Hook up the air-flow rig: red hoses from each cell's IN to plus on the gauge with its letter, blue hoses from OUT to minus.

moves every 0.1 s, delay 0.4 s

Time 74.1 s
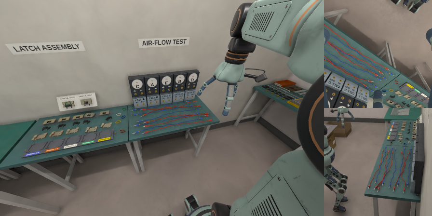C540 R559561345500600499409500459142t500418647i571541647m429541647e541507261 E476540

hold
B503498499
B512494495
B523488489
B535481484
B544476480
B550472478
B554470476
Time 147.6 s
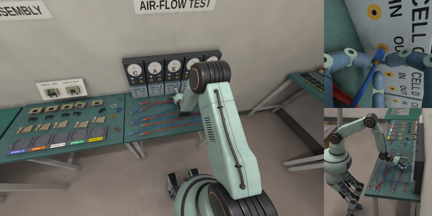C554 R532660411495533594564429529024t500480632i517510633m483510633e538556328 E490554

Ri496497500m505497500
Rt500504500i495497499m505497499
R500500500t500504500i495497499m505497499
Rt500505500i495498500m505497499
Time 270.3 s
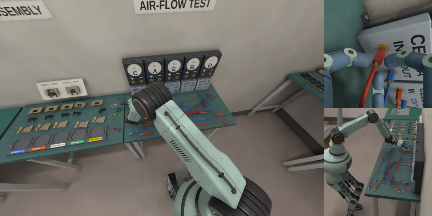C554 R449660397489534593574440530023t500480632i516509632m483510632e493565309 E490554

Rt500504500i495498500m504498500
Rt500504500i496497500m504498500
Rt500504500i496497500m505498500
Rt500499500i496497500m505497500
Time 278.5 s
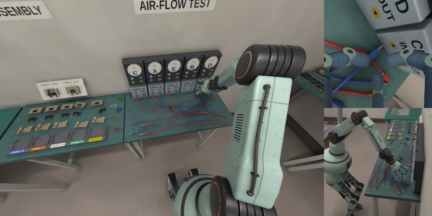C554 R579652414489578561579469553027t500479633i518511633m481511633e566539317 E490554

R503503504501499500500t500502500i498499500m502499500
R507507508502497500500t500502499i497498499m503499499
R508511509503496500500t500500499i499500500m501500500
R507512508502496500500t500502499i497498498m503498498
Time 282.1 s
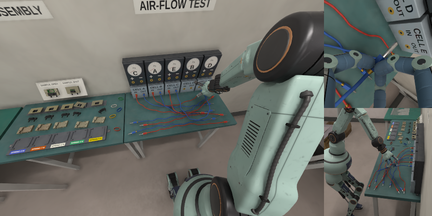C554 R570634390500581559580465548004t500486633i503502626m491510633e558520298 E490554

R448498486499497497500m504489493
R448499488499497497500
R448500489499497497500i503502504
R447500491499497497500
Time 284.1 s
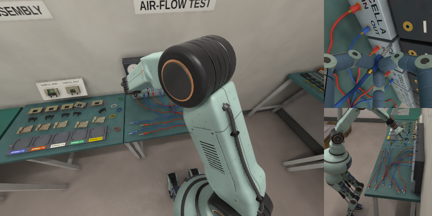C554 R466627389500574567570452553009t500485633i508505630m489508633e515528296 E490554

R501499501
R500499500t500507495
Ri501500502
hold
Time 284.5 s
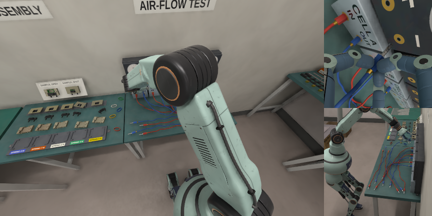C554 R464629398500572569573452550008t500485633i506504629m489508633e512534301 E490554

R500500502500502500500
R499500505500504500500
R499501506500504500500
R499501506500504500500
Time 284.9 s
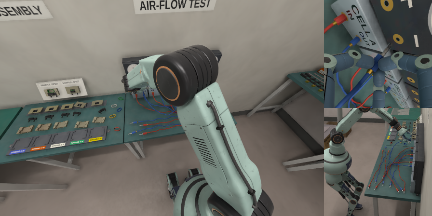C554 R464629398500572570573452550009t500485632i508504631m489508633e512534301 E490554

R499500506500505500500
R498500505499505500500
R499500505i499499500
R499500505500501500500
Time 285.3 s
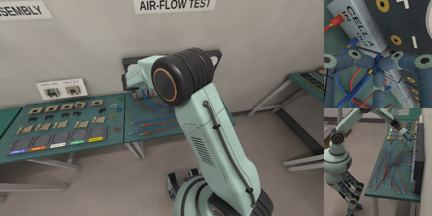C554 R464629400503572570575452546010t500485632i508504631m489508633e511536302 E490554

R500500505
R499500505
R499500504
hold
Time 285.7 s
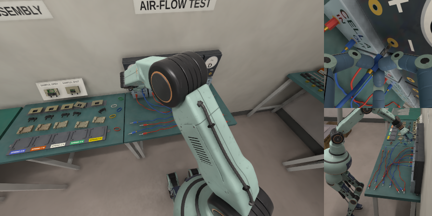C554 R464629402507572569577453542009t500485632i508504631m489508633e509538304 E490554

hold
R500500500501500499500
R500500501506500496500
R499501501511499494500i498499499
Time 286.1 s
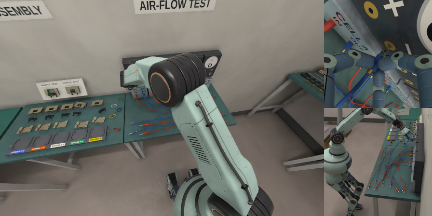C554 R463629404507572569577453542009t500485633i508504631m489508633e508540304 E490554

R498500501514497493500
R498500502515496494500
R500500502515495495500t500505497i500500499m505494496
R499500502514494496500t500504497m503495497
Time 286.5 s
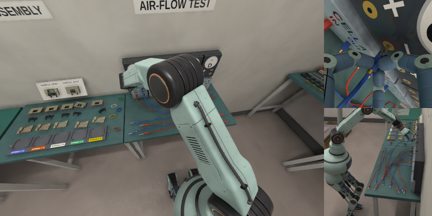C554 R463629404510568573575447539009t500485633i508504631m489508633e508540304 E490554

R499500502514492497500
R499500503513492499500t500505497i499500500m505494496
R499500504508495500500t500506496i498499499m506494495
Rt500507496i497499498m508493494
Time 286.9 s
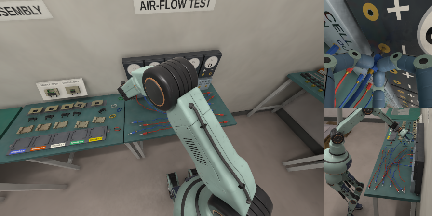C554 R463629405510551586568434531009t500485633i507504630m489508633e505542304 E490554

Ri497498497m508492493
Rt500508495i497498497m509491492
hold
Ri498499499
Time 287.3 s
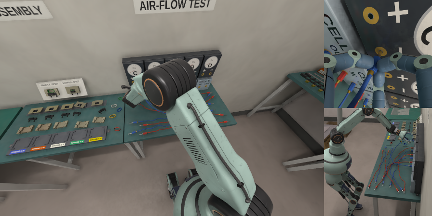C554 R463629406503538592565429527008t500485632i506503629m488508633e504544305 E490554

Rt500510494i496498498m511490491
R500499504t500514491i492495493m516487486
Ri491495492m516487485
R500499505i491495493m517487485
R500500507t500514490
R500499508i493496495
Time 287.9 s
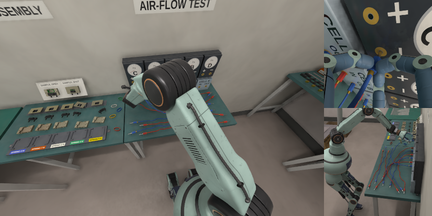C554 R463629406503538592564429527007t500485632i505503628m488508632e504544305 E490554

R500500507
R500499505i495497497m518487483
hold
hold
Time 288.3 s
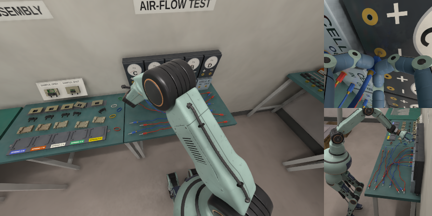C554 R462629407503538592564429527006t500485632i503502626m488508633e504544306 E490554

R500501501
hold
Ri495497498
hold
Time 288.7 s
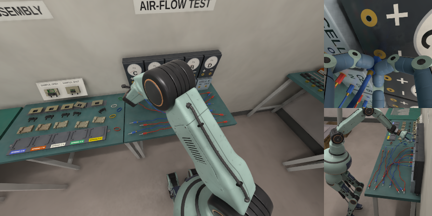C554 R462629407503538592564429527006t500485632i503502626m487508633e504545306 E490554

R500500500
hold
Rt499514489i496497499m518487482
hold
hold
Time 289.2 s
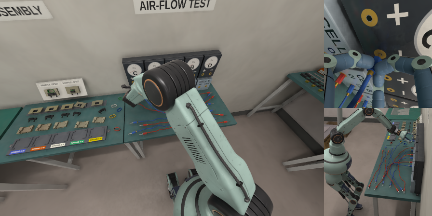C554 R462629407503538593564429527006t500485633i503502626m488508633e504545306 E490554

R500500502t500508495i498499500m510493492
R500499504t500500501i499500500m501500500
R500499505t500498500i502501500m498501500
Rt500495500i504502501m496502500
Rt500494499i509505502m494502499
Ri510506505
Rt500499500i509505505m498501500
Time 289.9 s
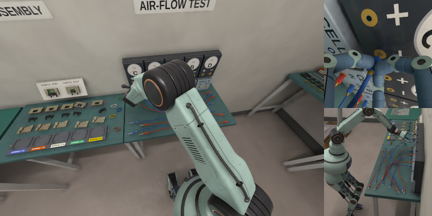C554 R462629408503538592564429527006t500485633i503502626m488508633e504545306 E490554

Ri507503504
R501500499501499500500i504502502m501499500
R501501496503497500500t500501500
R502502492504495500500i501501501
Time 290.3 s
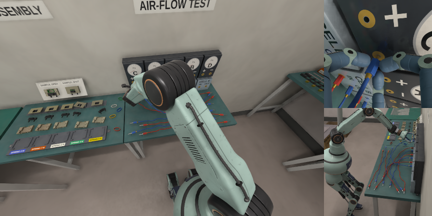C554 R462629408503538593565429527020t500479632i511507629m482510632e504545306 E490554

R504503486503493500500
R503502487502494500500
R502500493
hold
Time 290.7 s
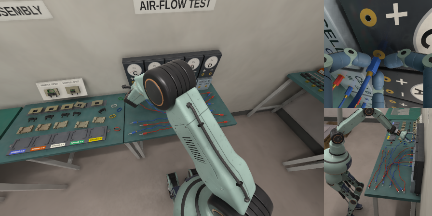C554 R463629407500535594564428527023t500480633i516509632m483510633e505545306 E490554

hold
Rt500505500i496497500m504498500
hold
Rt500505500m504498500
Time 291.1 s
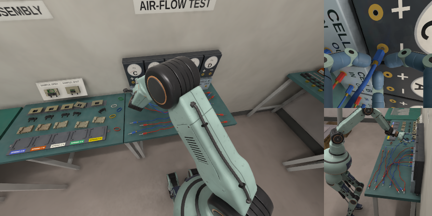C554 R464630403494533594562427529023t500480633i516510632m483510633e506542305 E490554

Rt500504500i496498500m504497500
Rt500504500i496498500m504497500
Rt500504500i496498500m504497500
Rt500504500i496498500m505498500
Rt500505500i496498500m505497500
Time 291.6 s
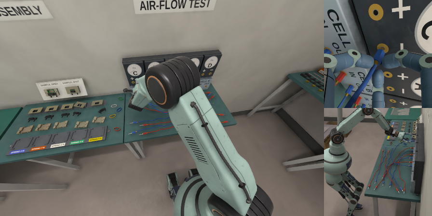C554 R464630403495533594562427529014t500485633i513507633m486508633e506542305 E490554

Rt500500499i496498500m505497499
Rt500500499i496497500m501499499
Ri495497500
Ri495497500
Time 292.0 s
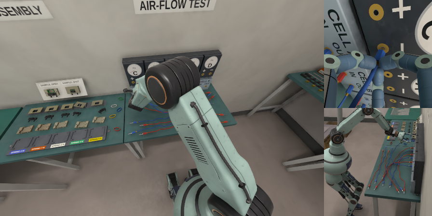C554 R464630403495533594562427529006t500489633i509505633m490506633e506542305 E490554

Rt500505497i495497496m507496495
R500501501m508496495
hold
Rt500505497m508496495
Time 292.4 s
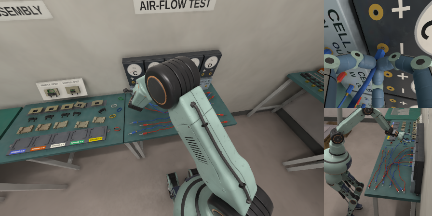C554 R464630403495533594562427529003t500488633i505503633m490505634e506542305 E490554

Ri495497496m509496495
Rt500506496i494497495m509495494
R500500503i493496494m510495493
R499500505t500507496m511494493
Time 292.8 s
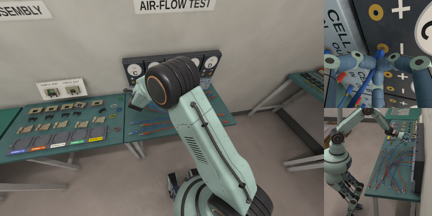C554 R464630403495533594562427529002t500488633i504502633m490505634e506542305 E490554

R499500508t500508495i492495493m511494492
R498500512i491495493m512494491
R498500515t500509494m513493490
R498500517i491495494m514493490
R497500519t500510493i490495494
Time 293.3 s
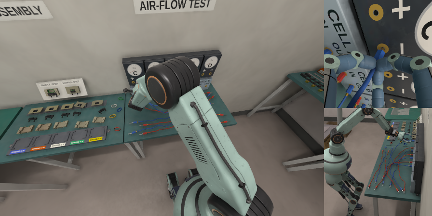C554 R464630403495533594562427529002t500488633i504502632m490505634e506542306 E490554

R497501521t500511494m516492490
R498502516t500512493i489494493m516492489
hold
Rt500513492i488494492m518491488
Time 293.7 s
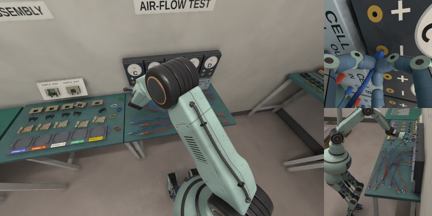C554 R463630406495533594562427529003t500488633i504501629m489505633e506543307 E490554

hold
Ri487493491m519490487
R499502514t500514491i486493490
R500502510i486492490m520490486
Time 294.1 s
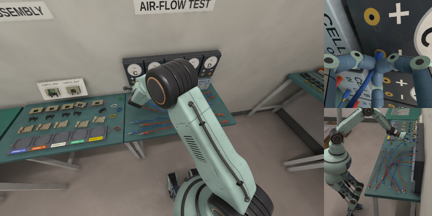C554 R462630408495533594561427530003t500488632i503502629m489505632e506544308 E490554

R500502506t500513492i487493491m519491487
R501502503t500511494i490495494m516492490
R501502500t500509495i492496496m514493492
R502502497t500508495i493496496m512494493
R502502496t500507495i494497496m511495493
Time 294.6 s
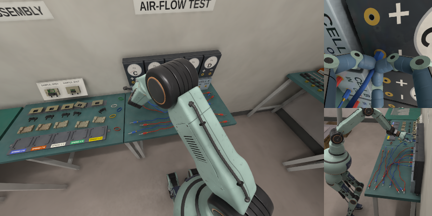C554 R463629408495533594562427530003t500488632i503501629m489505632e506544308 E490554

R502501496t500506495i494497496m510495493
R502501496t500505496i496498497m508496494
Rt500499497i503502499m501499496
R501501497t500492500i511507501m493504498
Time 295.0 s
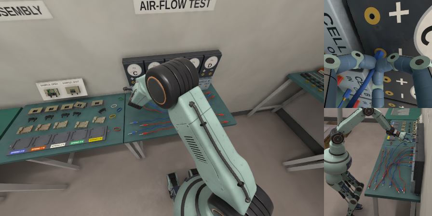C554 R463630406495533594562427529002t500488634i504502631m490505634e506543306 E490554

Rt500490500i514509501m490505499
Rt500491500m489505500
Rt500496500m494503501
Rt500499499
